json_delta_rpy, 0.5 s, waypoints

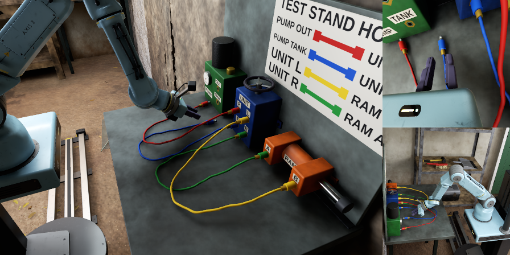R 634 -68 58, 81 -7 -58, -8 -100 0, 22. Base. Camera 372 -734 551, 27 75 -60, 93 -36 -2

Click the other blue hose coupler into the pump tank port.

{"arm": {"position": {"x": 26.3, "y": 2.3, "z": -45.3}, "rotation": {"roll": 0.0, "pitch": 0.0, "yaw": 0.5}}}
